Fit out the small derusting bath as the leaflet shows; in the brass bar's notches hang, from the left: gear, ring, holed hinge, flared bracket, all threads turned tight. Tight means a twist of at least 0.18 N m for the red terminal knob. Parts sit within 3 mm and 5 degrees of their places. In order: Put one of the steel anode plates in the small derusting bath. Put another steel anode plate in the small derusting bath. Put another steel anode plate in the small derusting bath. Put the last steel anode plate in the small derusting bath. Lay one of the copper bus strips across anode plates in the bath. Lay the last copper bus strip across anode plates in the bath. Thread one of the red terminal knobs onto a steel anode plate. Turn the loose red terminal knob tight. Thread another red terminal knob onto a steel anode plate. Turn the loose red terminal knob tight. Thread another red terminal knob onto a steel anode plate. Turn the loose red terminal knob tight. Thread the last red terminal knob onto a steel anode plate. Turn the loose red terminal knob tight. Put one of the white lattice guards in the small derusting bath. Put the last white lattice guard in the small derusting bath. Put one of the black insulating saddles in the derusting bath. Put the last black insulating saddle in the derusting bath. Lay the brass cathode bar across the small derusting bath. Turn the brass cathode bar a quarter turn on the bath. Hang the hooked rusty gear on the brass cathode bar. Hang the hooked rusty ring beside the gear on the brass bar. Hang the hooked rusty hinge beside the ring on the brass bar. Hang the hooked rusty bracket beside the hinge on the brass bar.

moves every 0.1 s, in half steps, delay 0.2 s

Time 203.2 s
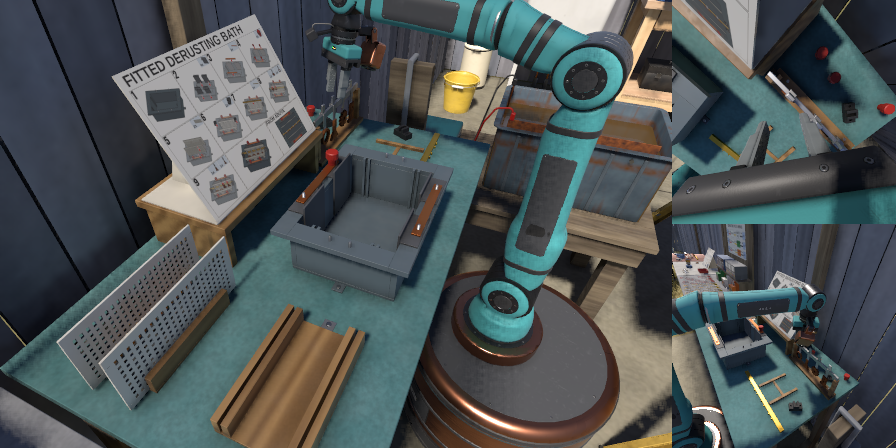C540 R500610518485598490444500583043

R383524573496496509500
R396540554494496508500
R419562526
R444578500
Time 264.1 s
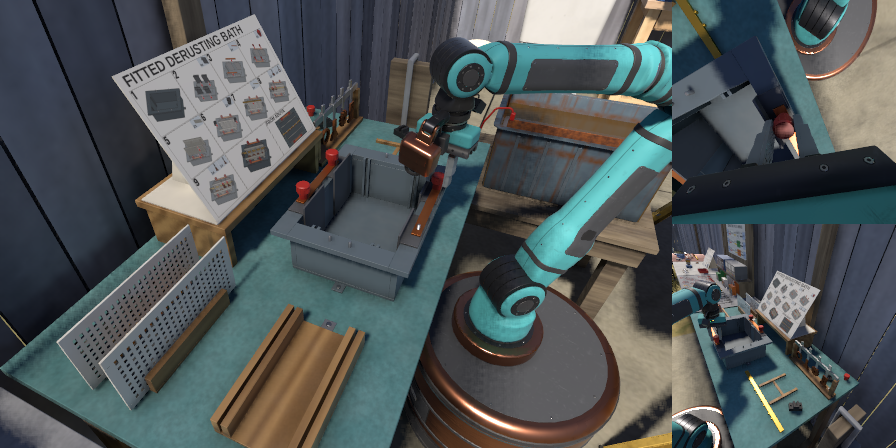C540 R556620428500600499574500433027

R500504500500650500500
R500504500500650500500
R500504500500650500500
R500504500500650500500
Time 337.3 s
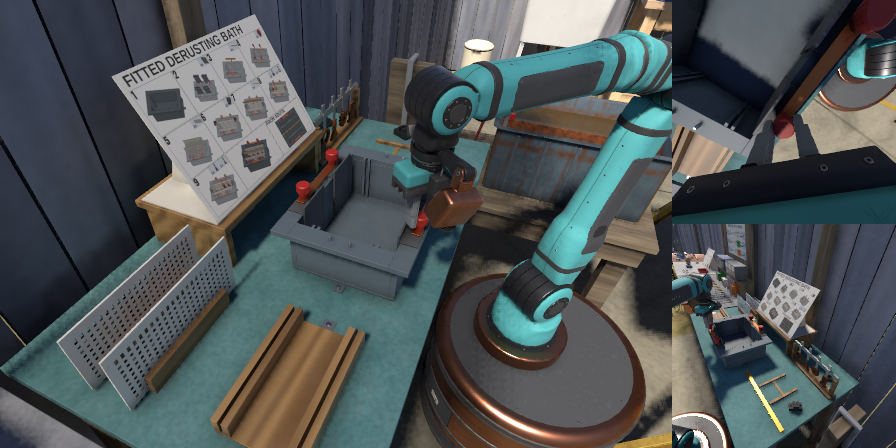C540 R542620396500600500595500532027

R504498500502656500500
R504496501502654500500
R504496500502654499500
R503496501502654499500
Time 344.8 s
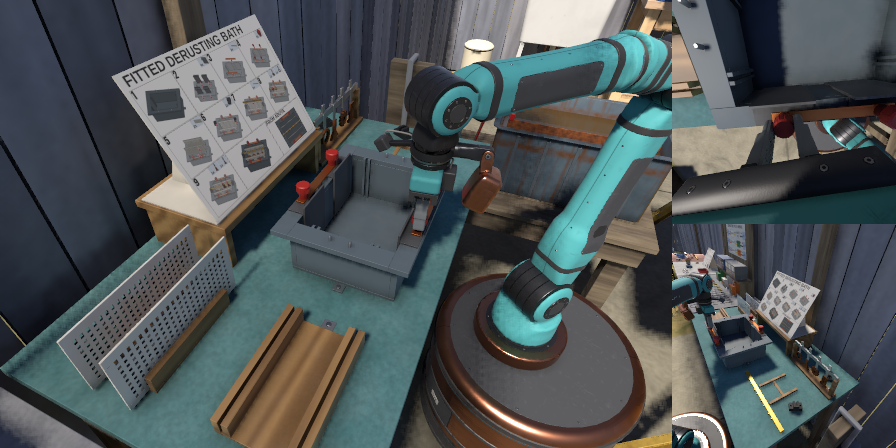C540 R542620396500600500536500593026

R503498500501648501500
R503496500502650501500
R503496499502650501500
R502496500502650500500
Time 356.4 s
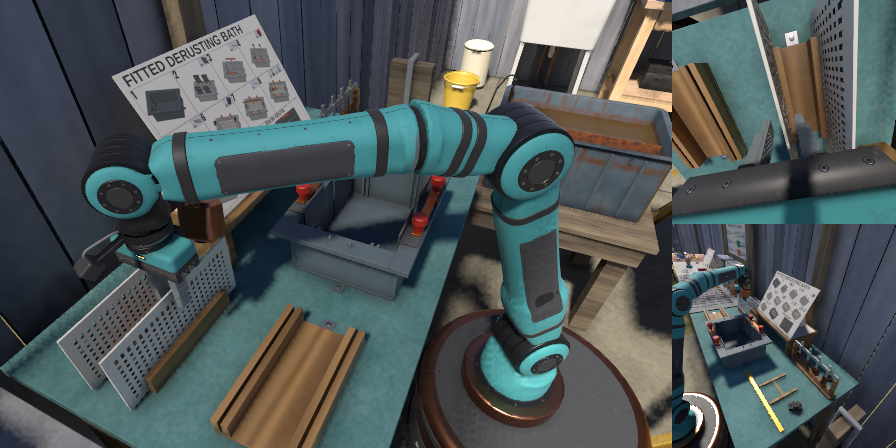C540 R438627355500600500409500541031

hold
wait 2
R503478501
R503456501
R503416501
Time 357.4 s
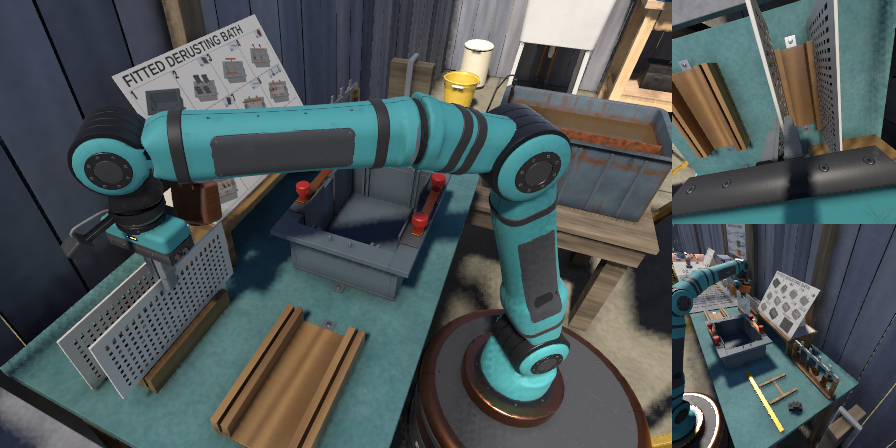C540 R438615356500600500409500541003

R533360535
R555382559
R575404578
R590436593
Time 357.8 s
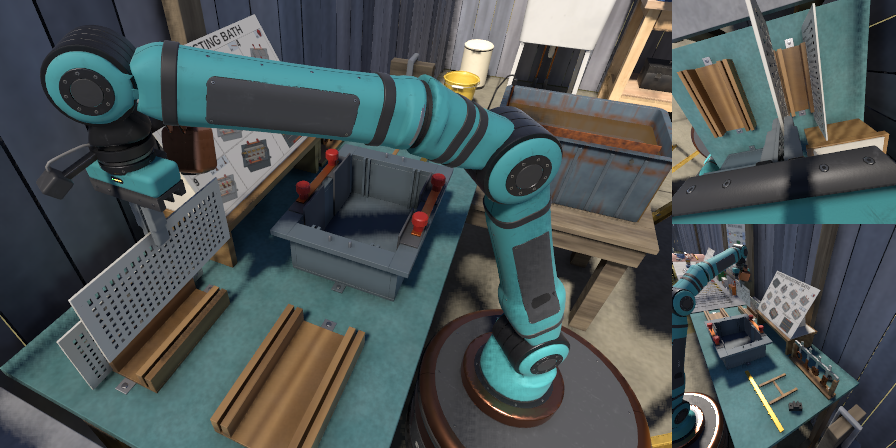C540 R441594358500600500409500541003

R599462604
R604482609
R607492612
R607496612
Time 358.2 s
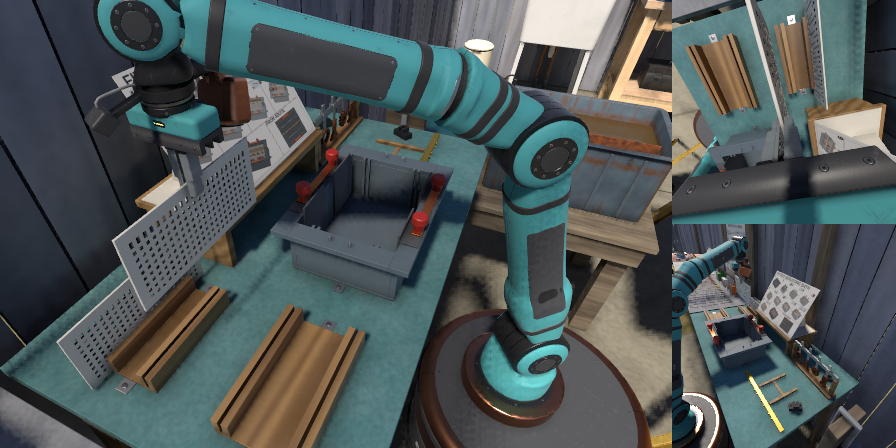C540 R453584372500600500409500541003

R607498612
R607498612
R606500610
R607498612
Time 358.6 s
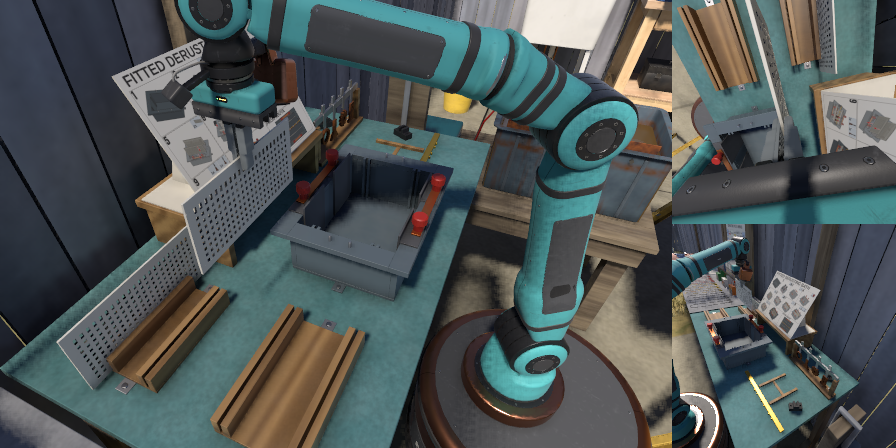C540 R469584389500600499409500541003

R607498612
R607498612
R607498612
R607500612
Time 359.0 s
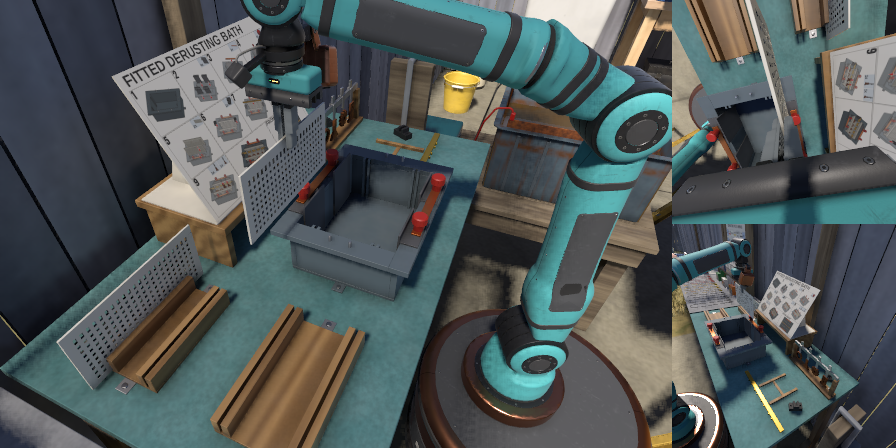C540 R485584406500600499409500541003

R604506609
R590526593
R570546574
R545560546
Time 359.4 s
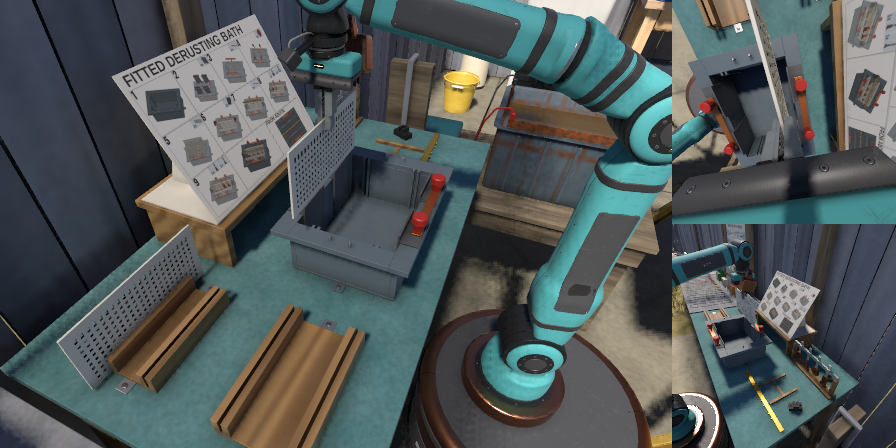C540 R500585422500600499409500541003

R524560524
R511544510
hold
hold
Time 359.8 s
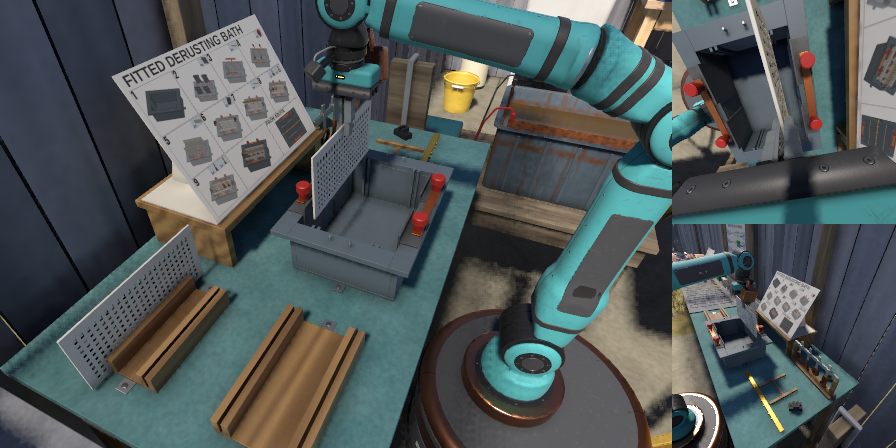C540 R507594430500600500409500541003

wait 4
R502498499
R501500497
hold
hold
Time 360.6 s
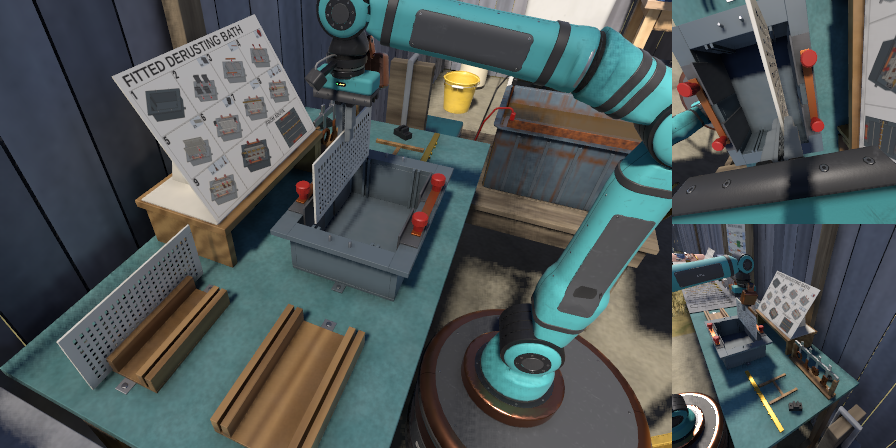C540 R507596430500600500409500541003

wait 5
R502502499
R502508499
R502512499
R502514499
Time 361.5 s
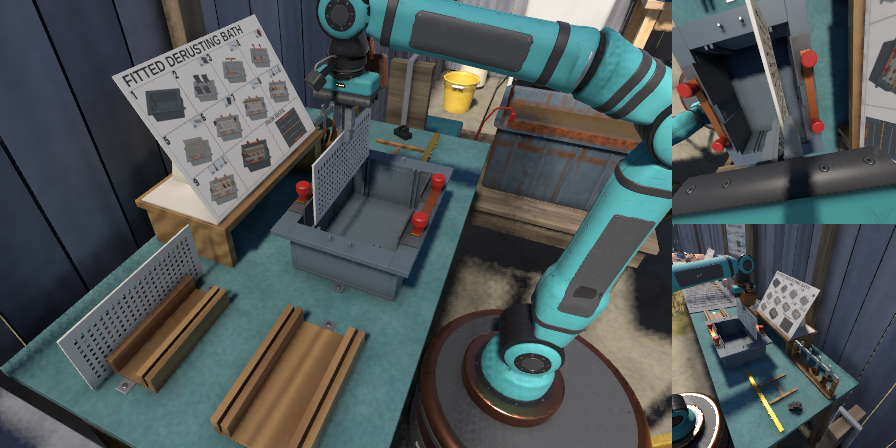C540 R507596430500600500409500541003

R502512499
R502510499
R502506499
hold
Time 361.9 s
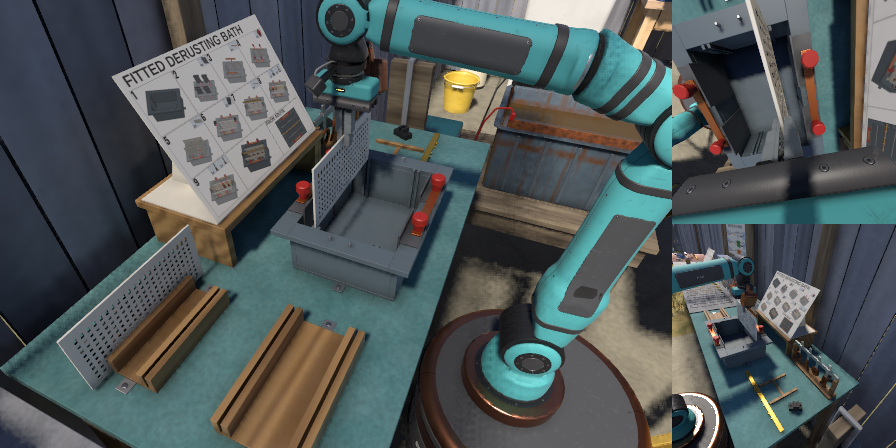C540 R507599430500600500409500541003

hold
hold
R503514501
R503530501
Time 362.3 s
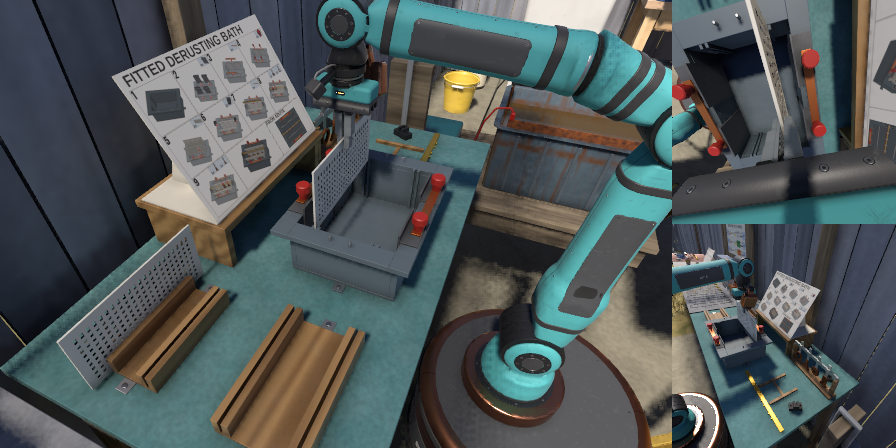C540 R507600430500600500409500541003

R503554501
R502568499
R504578498
R502582499501500502500
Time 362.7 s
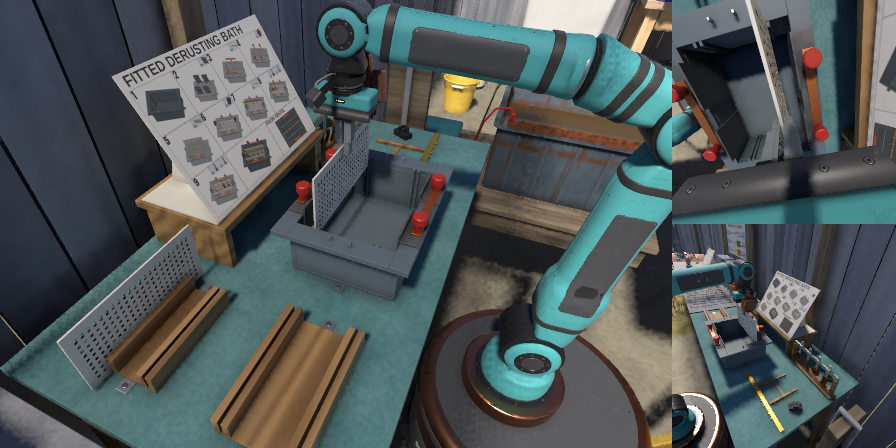C540 R507605430500600500409500541003

R504582498
R502580499
R502568499
R502552499
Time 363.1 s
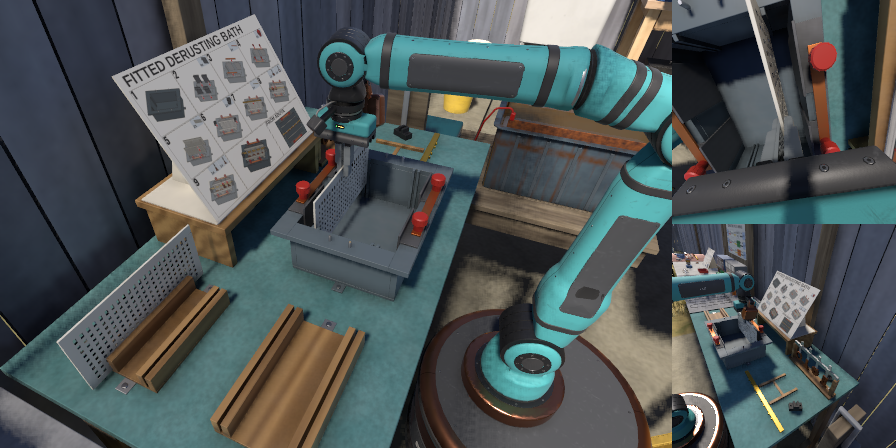C540 R507618430500600500409500541003

R502532499
hold
hold
hold
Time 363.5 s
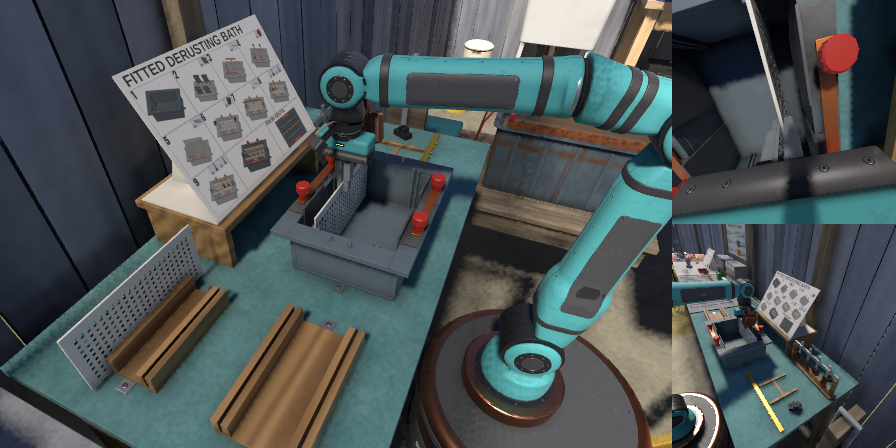C540 R507626430500600500409500541003

hold
R502498499500500500515
hold
hold
hold
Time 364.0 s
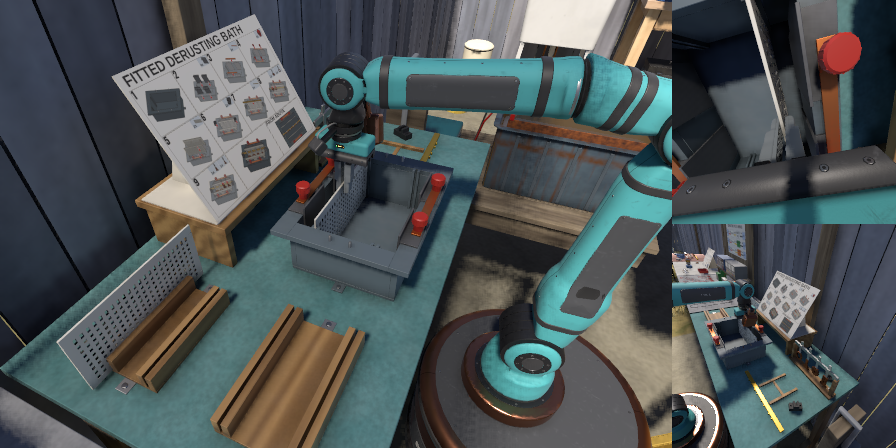C540 R507626430500600500409500541017

hold
hold
R503480501
R499458498
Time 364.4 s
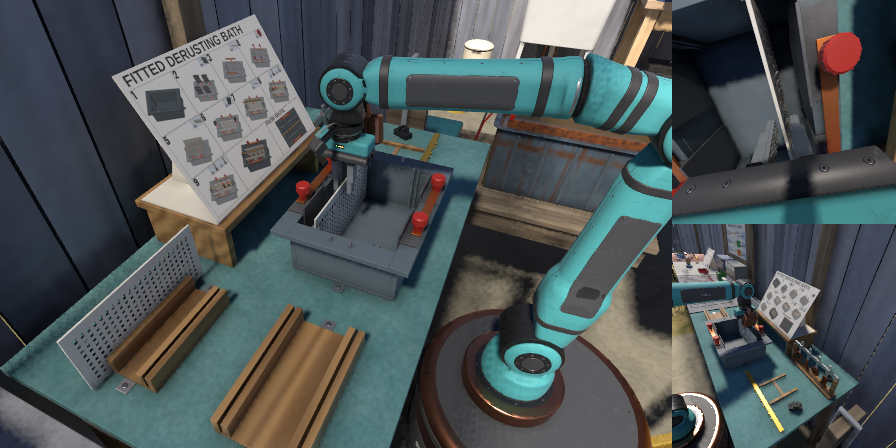C540 R507626430500600500409500541018

R485426487
R465410472
R435422448
R411450428
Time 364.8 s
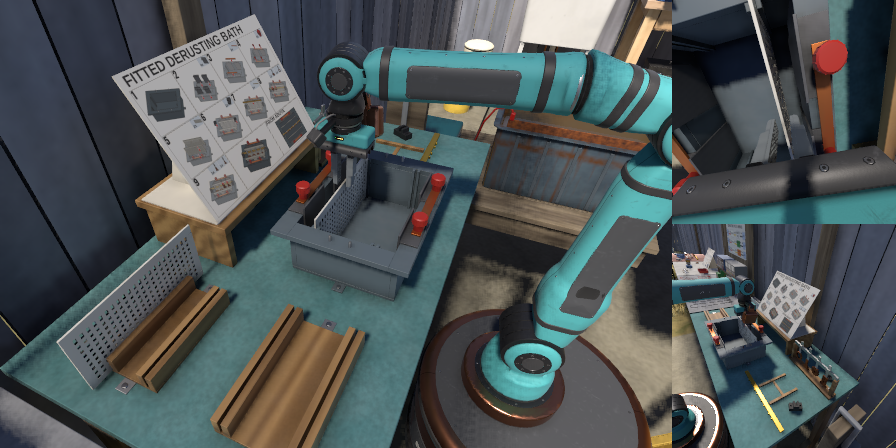C540 R506620429500600500409500541018

R392476415
R382492408
R380496405
R380498405498500501503
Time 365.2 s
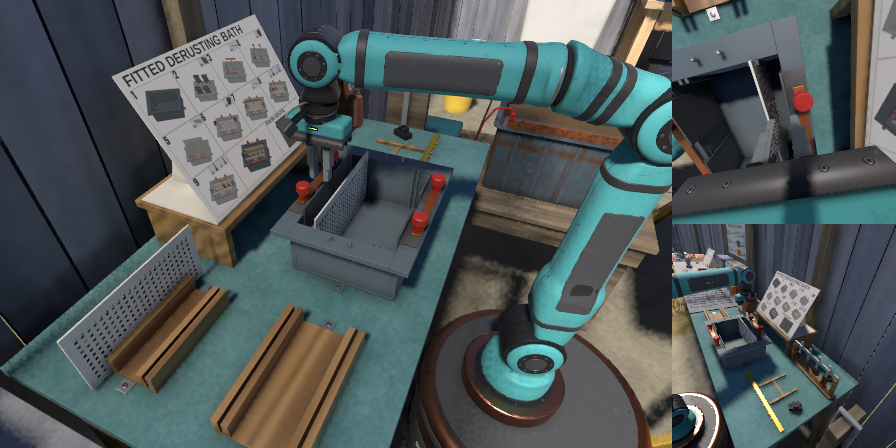C540 R493612419500600501409500541018

R380500405
R380500405
R379500405
R380500405498500501504
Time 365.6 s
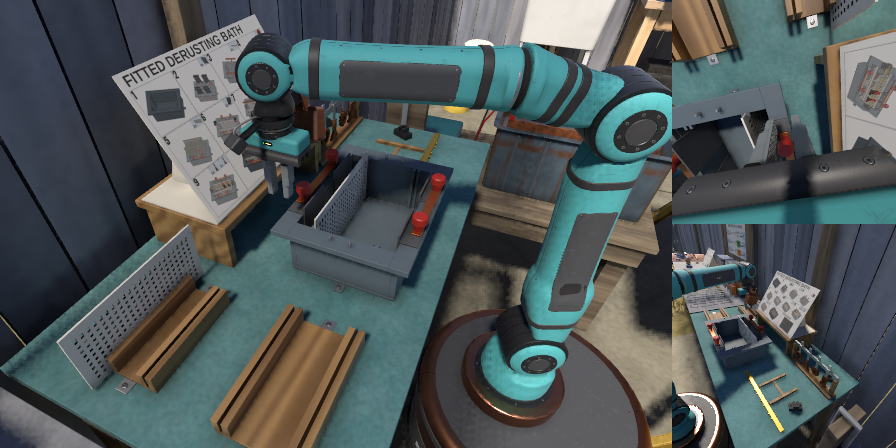C540 R475612405500600501409500541021

R380498405
R381498406
R381498407
R381498407500500500504
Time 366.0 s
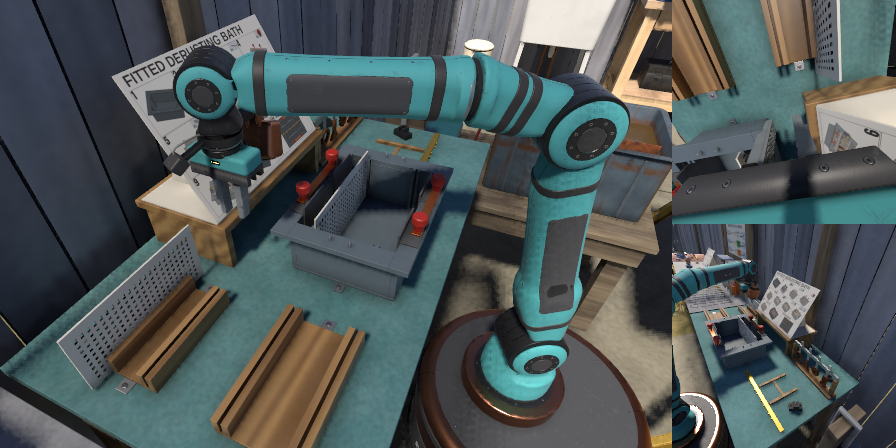C540 R456612391500600500409500541025

R379500407
R381500407
R385504409
R393510414
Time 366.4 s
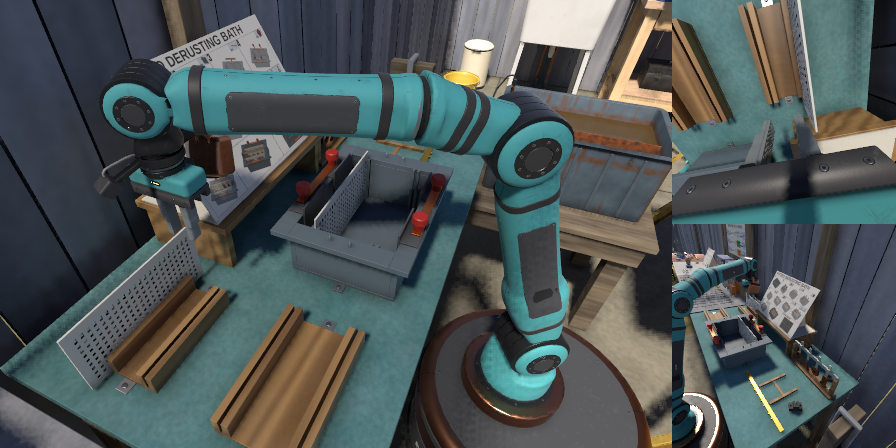C540 R438612377501600501409500541029

R421524437
R451536461
R480532485
hold
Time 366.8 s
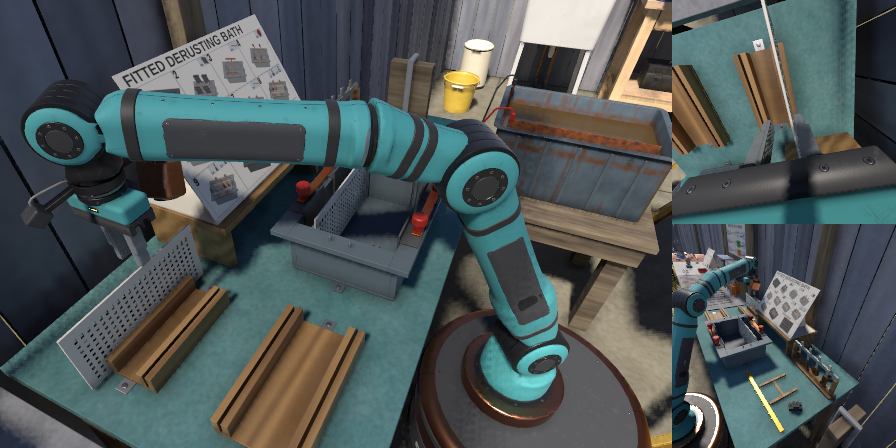C540 R422615365501600501409501541029

hold
R502500499
hold
hold
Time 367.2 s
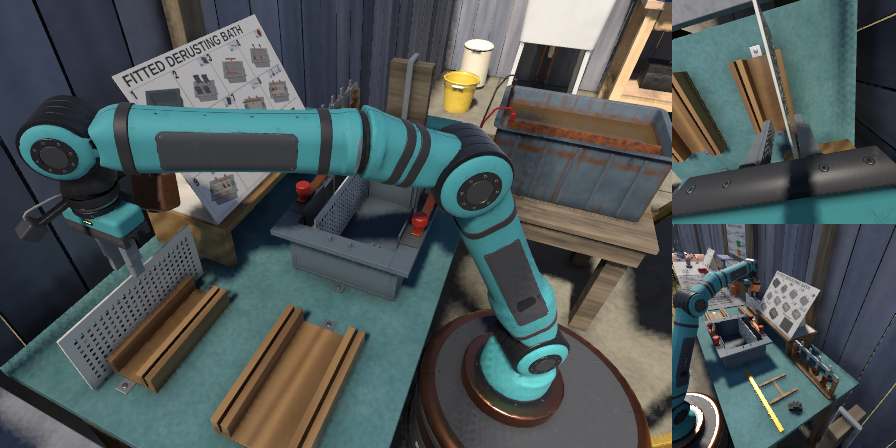C540 R420618363500600500409500541029

hold
hold
hold
hold
R503496503
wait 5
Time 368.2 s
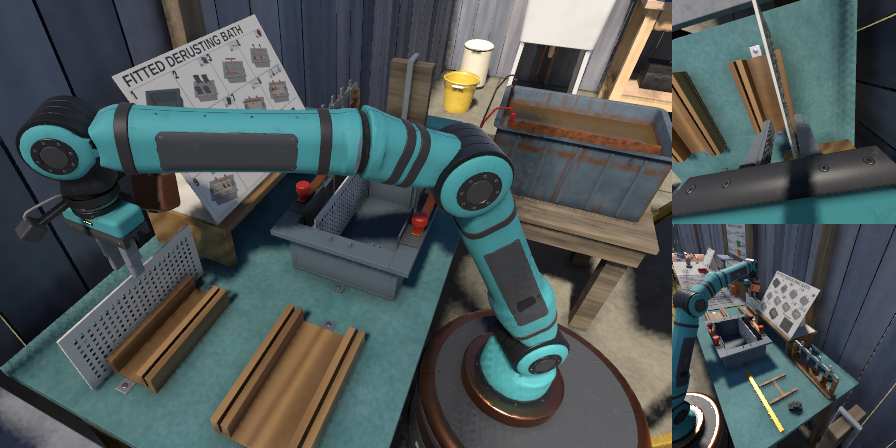C540 R420618364500600500409500541029

R503506501
R503518501
R503532503
R503542503
R503540503
R503532501
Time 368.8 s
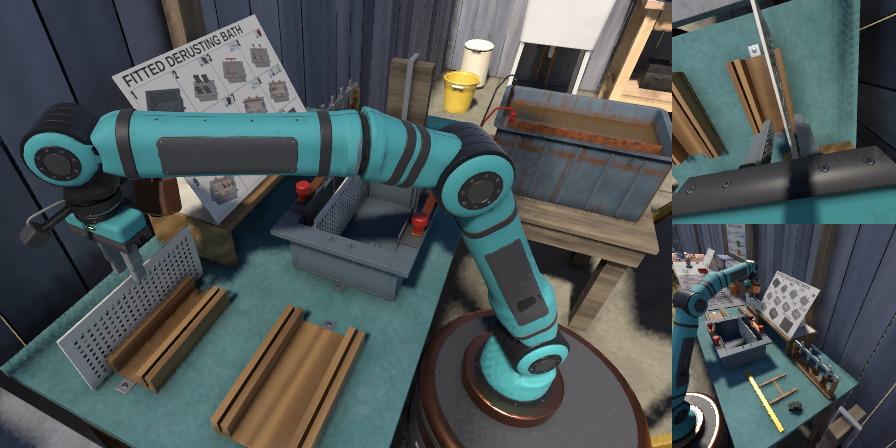C540 R420621364500600500409500541029

R503518501
R503508501
hold
hold
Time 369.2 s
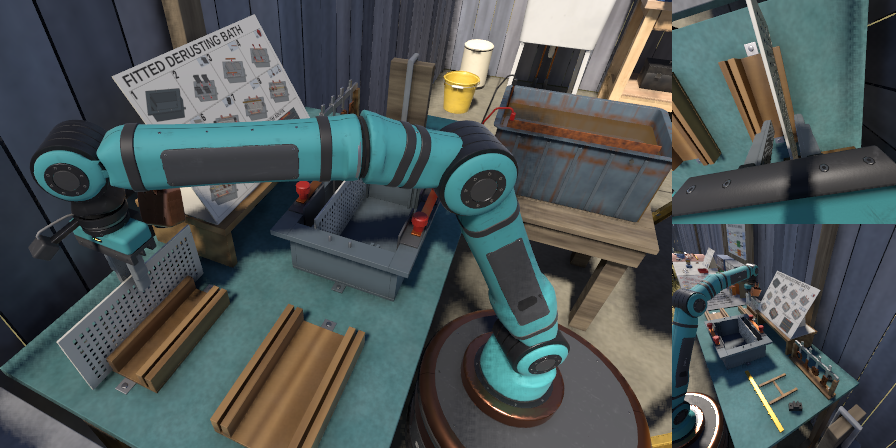C540 R420626364501600500409500541029

R503498501499500503471
hold
hold
R503496501500500500500
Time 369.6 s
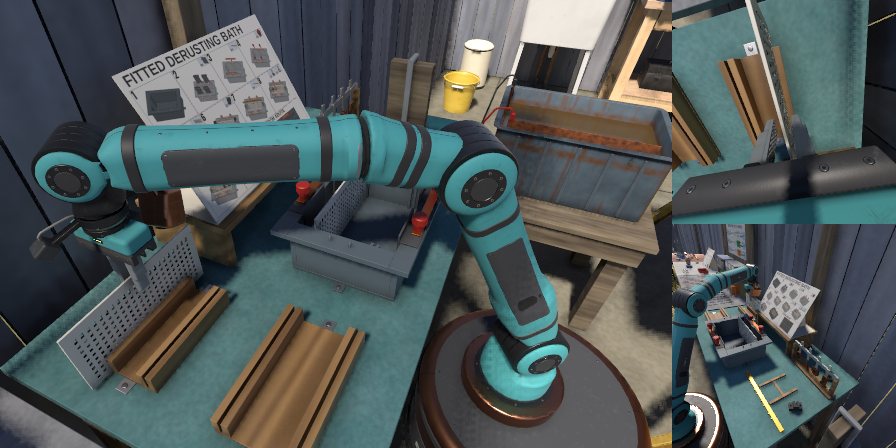C540 R420627364500600500409500541011

hold
hold
hold
R504476500
